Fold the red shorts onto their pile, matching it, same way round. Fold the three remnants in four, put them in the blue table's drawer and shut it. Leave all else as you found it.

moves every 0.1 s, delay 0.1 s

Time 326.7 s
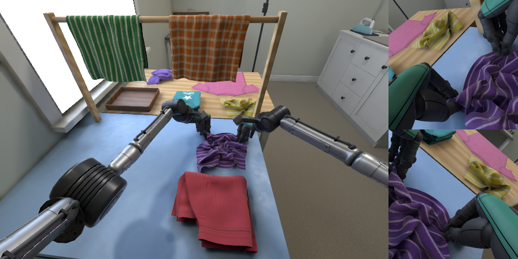C540 R548622378488599504491495599000t515543625i522552626m505550626r487547622l473549609e593564277 L513622385522597494442508419000t514458625i521448626m502452625r487453621l472451609e453573293 E506532

Lt507458475i497526487m503511493
hold
Lm502512493
hold
hold
hold
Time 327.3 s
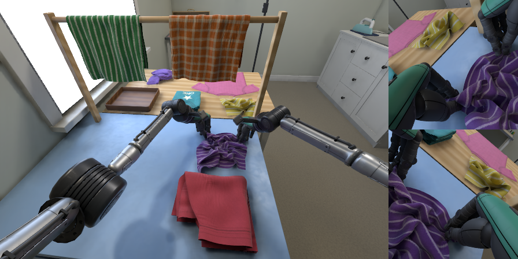C540 R548622378488599504491495599000t515543625i522552626m505550626r487547622l473549609e593564277 L513622385522597494442508419000t515458625i522449626m503452625r487453621l472451609e453573293 E506532

hold
R500497500 L498497500
R500494500 L497494500
R500492500 L497492500t506461478i497524488m502511494
R500491500 L497491500t504468484i497520491m502509495
R500491500 L497491500t503476489i498516493m501507496
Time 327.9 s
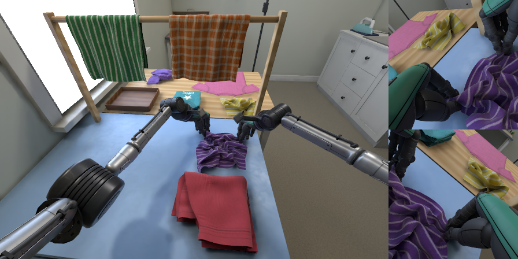C540 R548620378488599504491495599000t515543625i522552626m505550626r487547622l473549609e593563276 L512620385522597494442508419000t515458625i522448626m504451626r487453621l472451609e451573293 E506532

R499491500 L496491500t502479491i498514494m500506497
R499488498 L491488498
R498484497e506492499 L486485496
R498483496e506491500 L484482496
R498482496 L483482496
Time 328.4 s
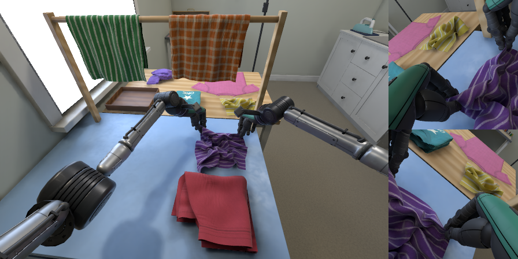C540 R547614377488599504491495599000t515543625i522552626m505550626r487547622l473549609e595560276 L507613384522597494442508419000t515458625i521448626m504451626r487453621l472451609e447574292 E506532

R498483495 L483483495
R498484496 L485484495
R498490498 L491489497
R499496499
L500500500
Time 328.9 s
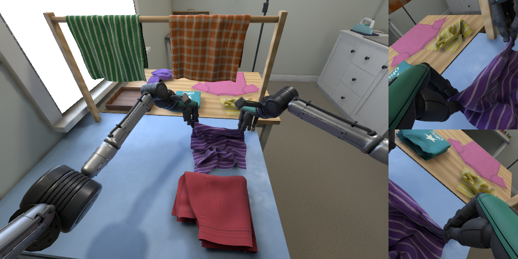C540 R546606376488599504491495599000t515543625i522552626m505550626r487547622l473549609e597557276 L500606382522597494442508419000t515458625i521448626m504451626r487453621l472451609e440576291 E506532

hold
hold
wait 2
R497487498502500501500 L496487498502497500500
R494475496504500502500 L492474496504494500500
R492469494505499502500 L490469494504492500500t503477490i498516493m501507496
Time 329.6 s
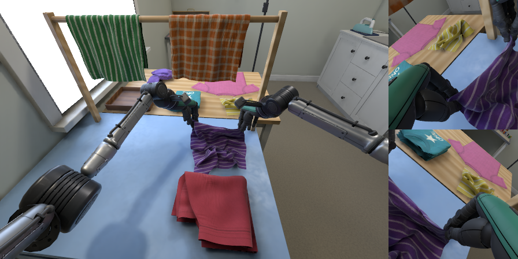C540 R545604375487599505491494599000t515543625i522552626m505550626r487547622l473549609e598557276 L499604382522597495443509418000t515458625i521448626m504451626r487453621l472451609e439576291 E506532

R492469493505499502500 L490470494504492499500t503473488i498518493m501508496
R492469494505500502500 L490470495504492499500t504469485i499521491m501509495
R493470495504500502500e506490498 L490471496504492500500t505465482i500523490m502510495
R493470495504499502500e505489499 L490471495504492500500t505462478i498524488m502511494
R492471495505499502500 L490470494504492500500t505462479i498523489
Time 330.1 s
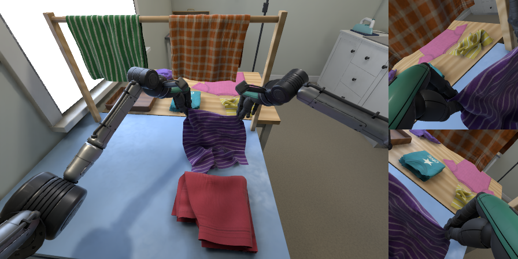C540 R541588373483598514490484598000t515543625i522552626m505550626r487547622l473549609e602553274 L494588380523597506457516411000t515458625i521448626m504452626r487453621l472451609e432578289 E506532

R486473495504499501500 L485473493504494500500t502470485i497519492m498509495
R480476496504499500500 L479476493504495499500t501477490i498515494m499507496e482498496
R476477497504499500500 L476478493504496499500t501478491i498514494
R476477497504499500500 L476477492504496499500
R477477496504499501500 L477477492503496499500
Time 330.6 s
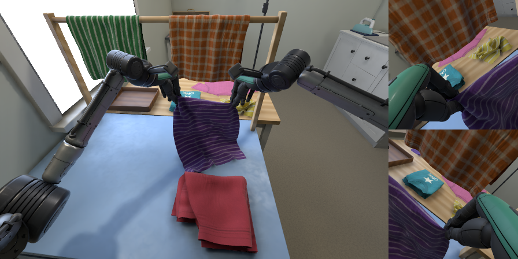C540 R533574371482596521489476596000t515543625i522552626m505549626r487547622l473549609e601550276 L485574377523596517467524409000t516459625i523449626m504452626r487453621l472451609e424577287 E506532

R478477496504499501500 L477477492503496499500
R477477496504499500500 L476477492504496500500i499515494
R477477497504499500500 L476477492504496500500
R477477497504499500500e489489509 L476477492503496499500
R476479496504499500500 L476479492503496499500
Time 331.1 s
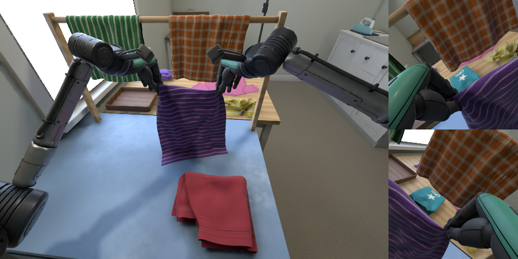C540 R521562370481594527487470595000t515543625i522552626m505549626r487547622l473549609e595547280 L473562373522594525474530408000t515458625i521447626m504452625r487453621l472451609e416576284 E506532

R475483496503498500500 L475484492503496500500
R472489496502498501500 L473489491502497500500
R471492496501498501500 L471492491501497500500
R471493496501498500500 L470493492500497500500
R471492496501498500500 L471492492501497499500
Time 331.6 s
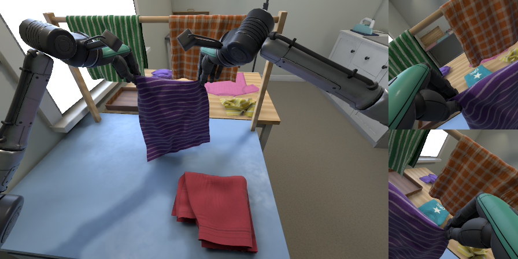C540 R505553368479593532484465592000t515543625i522552626m505549626r487547622l473549609e588543285 L457553368521593531482535408000t515458625i521448626m504452625r487453621l472451609e408575279 E506532

R471492496502498500500e482493508 L471492491501497500500
R471492496502498501500e482492507 L471491491501497500500
R471492496501498501500 L471492491501497500500
R471491496501498500500 L472492491501496500500
R472492495501498500500 L472492491501496500500
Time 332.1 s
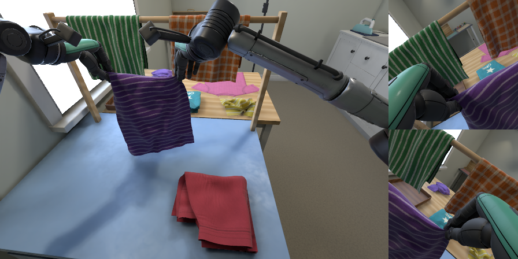C540 R489549366478592533481463591000t515543625i522552626m505550626r487547622l473549609e577540289 L441549364520592534487537408000t516458625i521447626m504452625r487453621l472451609e401574273 E506532

R472493495502498501500 L471492492501497500500
R473493496502498501500 L473493492500497500500
R483495498 L484496495500498500500
L495498498
hold
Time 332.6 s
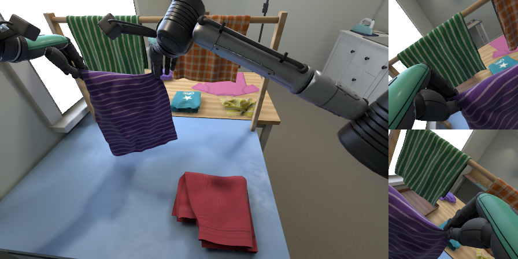C540 R476545364476591534478461589000t514543625i522551626m505550626r487547622l473549609e567538292 L428545360518591537493539408000t516458625i521447626m504452625r487453621l472451609e396573268 E506532

hold
hold
hold
hold
hold
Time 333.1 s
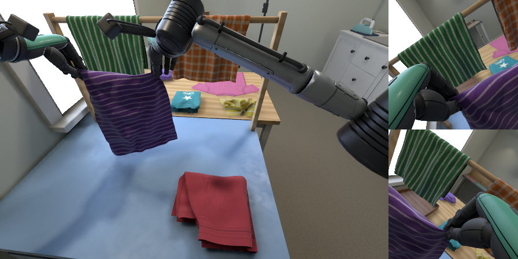C540 R476545364476591534478461589000t514543625i522551626m505550626r487547622l473549609e567538292 L428545360518591537493539408000t516458625i521447626m504452625r487453621l472451609e396573268 E506532

hold
hold
hold
hold
hold
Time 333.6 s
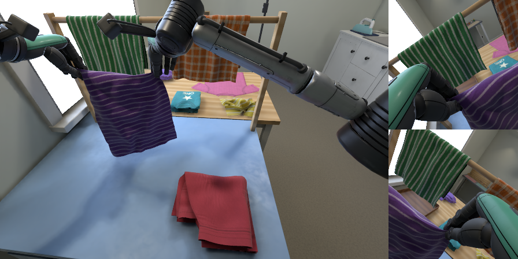C540 R476545364476591534478461589000t514543625i522551626m505550626r487547622l473549609e567538292 L428545360518591537493539408000t516458625i521447626m504452625r487453621l472451609e396573268 E506532

hold
hold
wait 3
R501500500 L501500501 B500500501
R504500501 L504500503500501500500 B499501503
R508499502500501500500 L507499504 B498501505
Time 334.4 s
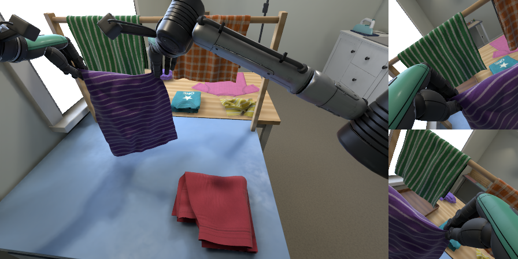C540 R476545364476591534478461589000t514543625i522551626m505550626r487547622l473549609e567538292 L428545361518591537492538408000t516458625i521447626m504452625r487453621l472451609e396573268 E506532

R511499503500502500500 L510499505500502500500 B498502508
R514499504500502500500 L514499507 B497502510
R517500505500503500500 L517500510500502500500 B496503513
R520500505500503500500e513498498 L519500511500503500500 B495503515
R522499505500503500500 L522499511501504499500 B495504517
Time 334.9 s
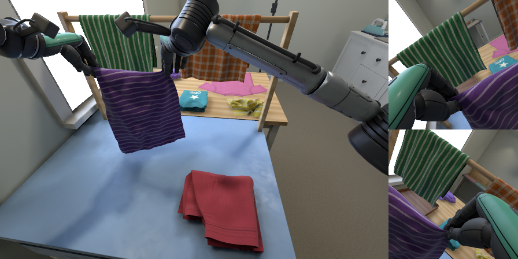C540 R483545367477591535482461590000t514543625i522551626m505550626r487547622l473549609e571539291 L435545365519592536489538408000t516458625i521447626m504452625r487453621l472451609e399572273 E506532

R525499506500504500500 L525499512501504499500 B494504518
R527499507500504500500 L527499514500504500500 B494504520
R529500506500504499500 L529500514500504500500 B494504522
R531499506500505500500 L531499514500505500500 B494505522
R531500506500505500500 L531500514500505500500 B493505523
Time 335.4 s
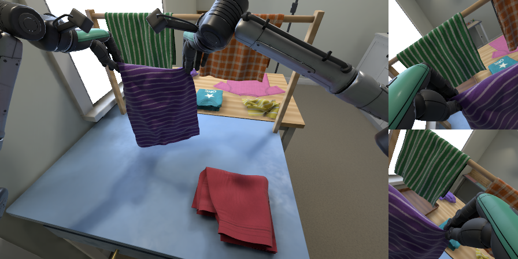C540 R498545370480591536489461592000t514543625i522551626m505550626r487547622l473549609e580539288 L450545372522591534482538409000t516458625i521447626m504452625r487453621l472451609e406570281 E506532

R531500505500505500500e518499493 L531500513501504500500 B493505523
R531499504500505500500e518498492 L532499512501504500500 B493505523
R531498504500504500500 L532498511501504499500 B493505522
R530500504500504500500 L531499511500504499500 B493504522
R529501503500504500500 L530501510500505500500 B493504522
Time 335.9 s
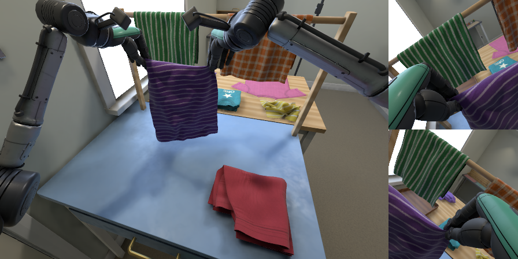C540 R514545373483591538496461592000t514543625i522551626m505550626r487547622l473549609e589539285 L466545378525591533475539411000t516458625i521447626m504452625r487453621l472451609e416568288 E506532

R528500502500504500500 L529500509500504500500 B494504520
R525499501500504500500 L526499508500503500500 B495504518
R523499501500504500500 L524499507501503500500 B495504517
R520500501500503500500 L521500506501503500500 B495504515
R517500500500502500500 L517500504500503500500 B496503512
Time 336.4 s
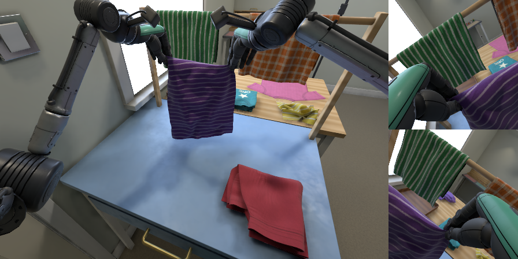C540 R530545374486591539504461592000t514543625i522551626m505550626r487547622l473549609e596541280 L482545383527591530468539414000t516458625i521447626m504452625r487453621l472451609e425565294 E506532

R514499500500502500500e508497495 L514499503 B497502510
R511500500500502500500 L512500503500501500500 B498501508
R507500500 L508500502 B499501505
L503499501
R500499500 L500499500
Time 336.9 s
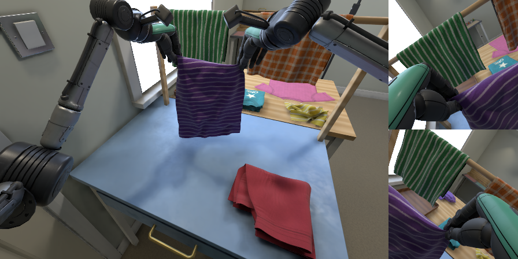C540 R535545374487591539507461592000t514543625i522551626m505550626r487547622l473549609e599540278 L488545385528591529465538414000t516458625i521447626m504452625r487453621l472451609e429563296 E506532

hold
hold
hold
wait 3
R494501490 L494496490
R489502481501500500500 L489492481501500500500
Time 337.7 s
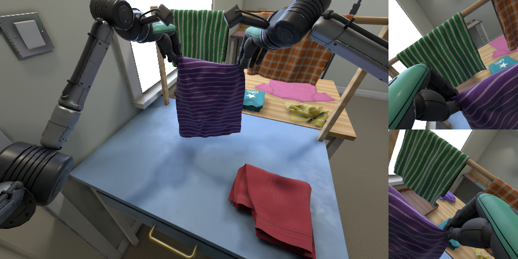C540 R535545374487591539506461592000t514543625i522551626m505550626r487547622l473549609e599540278 L488545384528591530465538414000t516458625i521447626m504452625r487453621l472451609e429563296 E506532

R487502477502501500500 L486489478502501500500
R486501477 L486490478t502474489i499518493m501507497
R486502478501501499500 L487490478501500499500t503470486i498520492m501508496
R487503478 L487491479501500499500t504467483i499522490m501509495
R487503478501500500500 L486490479501501500500t505463480i500524489m500510494
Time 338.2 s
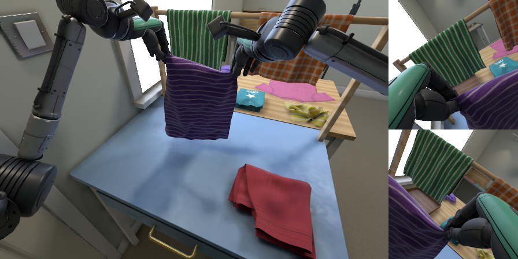C540 R528546362489590542507459591000t514543625i522551626m505550626r487547622l473549609e601542277 L481540373529590532466541416000t516458625i521448626m505452626r487453621l472451609e422567292 E506532

R487502478e500499500 L487490478501501500500t504459476i497525487m500512493
R486502478501500500500e499498501 L487490478t503463480i497523489m498511494
R487502478e497499502 L487492478501500500500t502466483i497521491m498510495
R490504478501501500500 L490496479t503463480i497524489m500510494
R493505478 L493501479t502470485i497520491m499509495
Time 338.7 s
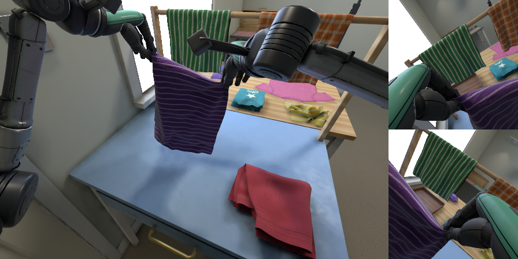C540 R521547350489589544508457590000t514543625i522551626m505550626r487547622l473549609e601542277 L474535361529589534465544417000t517458625i522448626m507452626r487453621l472451609e415568288 E506532

R495505479 L495503479t500475489i497516494m497507496
R496505479 L495504479t500476490i497515494
R495506479 L495504479
R494506479 L495504479t500477490
R494505479e500499500 L494504479t502478491i500515494m500506497
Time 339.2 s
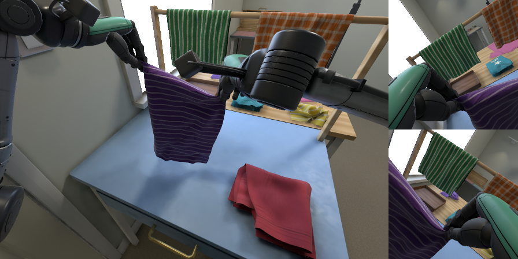C540 R518551338489589544508456590000t514543625i522551626m505550626r487547622l473549609e601544277 L471537350529589534465544417000t515458625i519448626m504452626r487453621l472451609e410572282 E506532

R495505479 L494504479t502474488i501517493m500507496
R496505478 L495503479t503470486i501520492m501508496
R495506478 L495504479t504466483i500521491m501508495
R495506479 L495504478t505462480i500523489m501509494
R495505481 L495504480t505459476i498525487m501511493
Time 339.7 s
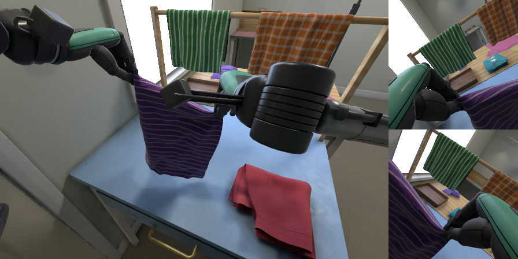C540 R515554327489589544508456590000t514543625i522551626m505550626r487547622l473549609e601545277 L468539338530589534465544417000t516459625i521448626m504453625r487453621l472451609e405576276 E506532

R497503488 L497502488t504457475i497526487
L499500496t503461478i497525488
Lt502469484i497521490m501507496
Lt500477490i498517493m502504498
Lt500479492i498516494m502503499
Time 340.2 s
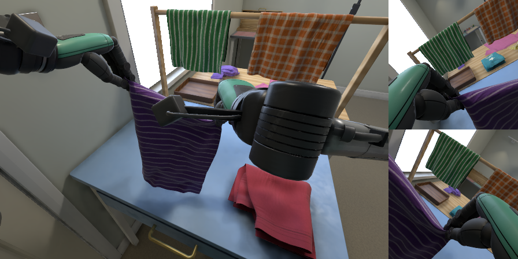C540 R514555322489589544508457590000t514543625i522551626m505550626r487547622l473549609e600546277 L467540334530589534465543417000t517457625i522447626m503455624r487453621l472451609e404578272 E506532

Lt500479491
Lm500504498
hold
hold
hold
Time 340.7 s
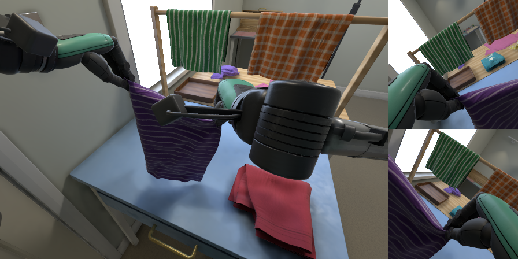C540 R514555322489589544508457590000t514543625i522551626m505550626r487547622l473549609e600546278 L467540334529589534465543417000t517457625i520447626m504455625r487453621l472451609e404578273 E506532

hold
hold
hold
hold
hold
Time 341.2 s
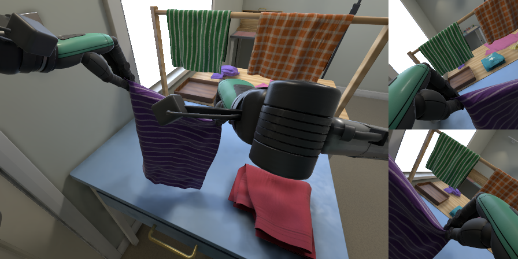C540 R514555322489589544508457590000t514543625i522551626m505550626r487547622l473549609e600546278 L467540334530589534465543417000t517457625i520447626m504455625r487453621l472451609e404578273 E506532

hold
hold
hold
hold
hold
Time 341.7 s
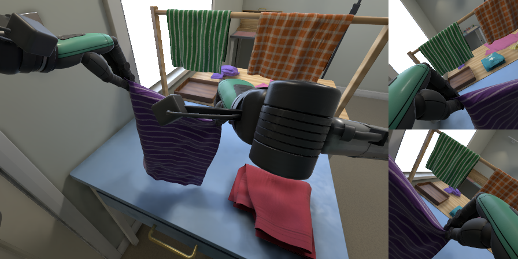C540 R514555322489589544508457590000t514543625i522551626m505550626r487547622l473549609e600546278 L467540334530589534465543417000t517457625i520447626m504455625r487453621l472451609e404578273 E506532

hold
hold
hold
hold
hold
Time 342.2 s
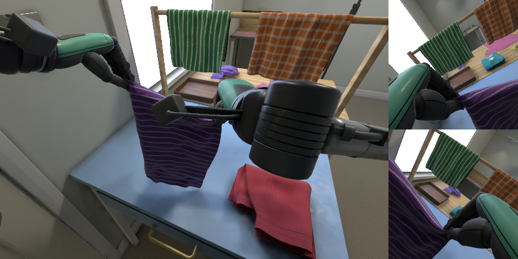C540 R514555322489589544508457590000t514543625i522551626m505550626r487547622l473549609e600546278 L467540334530589534465543417000t517457625i520447626m504455625r487453621l472451609e404578273 E506532

hold
hold
hold
hold
hold
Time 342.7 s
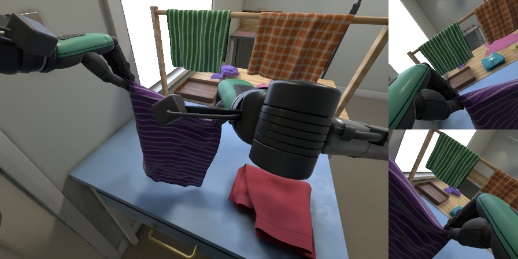C540 R514555322489589544508457590000t514543625i522551626m505550626r487547622l473549609e600546278 L467540334530589534465543417000t517457625i520447626m504455625r487453621l472451609e404578273 E506532

hold
hold
hold
hold
hold
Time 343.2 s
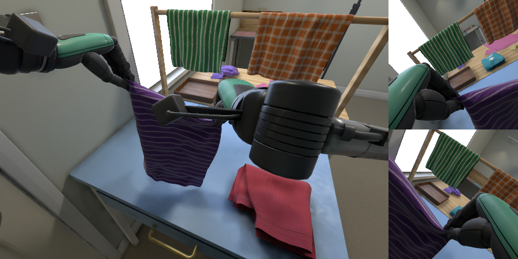C540 R514555322489589544508457590000t514543625i522551626m505550626r487547622l473549609e600546278 L467540334530589534465543417000t517457625i520447626m504455625r487453621l472451609e404578273 E506532

hold
hold
hold
hold
R501505502 L500505503
R501511505 L501511506
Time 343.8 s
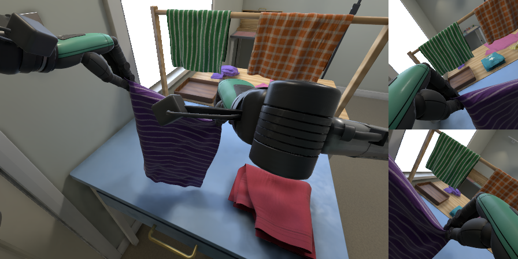C540 R514555323489589544508457590000t514543625i522551626m505550626r487547622l473549609e600546278 L467540334529589534465543417000t517457625i520447626m504455625r487453621l472451609e404578273 E506532

R502514507 L502514507
R503514508e506503495 L502513508
R503512511499499500500 L503512510499501501500
R503511514497499500500 L503511513498501501500
R504511515496500500500 L503510515497500501500
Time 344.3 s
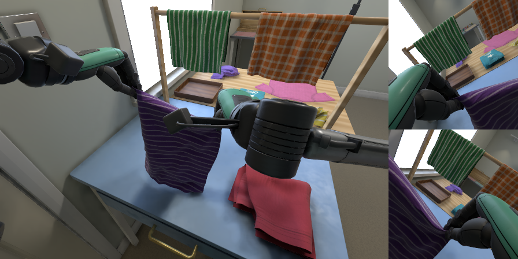C540 R515562327489590543507458590000t514543625i522551626m505550626r487547622l473549609e602548276 L468548339529590533464542417000t517457625i520447626m504455625r487453621l472451609e404581270 E506532

R504511516497500500500 L504511516497500501500
R505513518497499500500 L505513518497500502500
R505515519497499500500 L505515519497501502500
R505516520496500500500 L505515520497501501500t500477490i500518493
R505516520496500500500 L504516520497500501500t501473488i499520492m501505497
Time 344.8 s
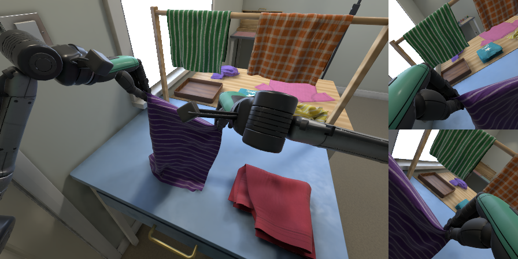C540 R517570337489592536507464593000t514543625i522552626m505550626r487547622l473549609e603551274 L470555348527593526462535415000t517457625i520446627m504455625r487453621l472451609e407580273 E506532

R505516520497499500500e500501500 L504516520497500502500t501469484i497522490m501506496
R505516520497499500500 L505515520497501502500t500465481i492522490m501508495
R505515520496500500500 L505515520497500502500t502461478i494525488
R505515520496500501500 L505515520497500502500t503459475i495528486m501509494
R505515520497499500500 L505516520497500501500
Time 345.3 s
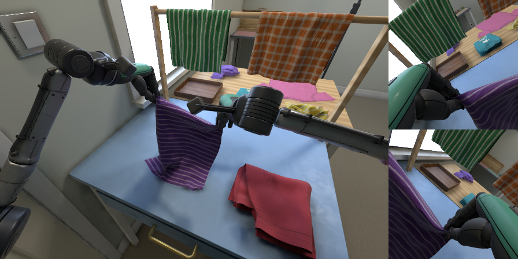C540 R520579348488595529506472596000t515543625i522552626m505550626r487547622l473549609e602552275 L473564359523595520460528413000t517456625i522447626m503455624r487453621l472451609e411579277 E506532

R505516520497499500500 L505515520497500501500
R505515520497500500500 L505515520497500501500
R505514520497500500500 L505513520497501501500
R505513520497500500500 L505513519497501502500
R505513519497499500500e493499505 L505513519498500502500
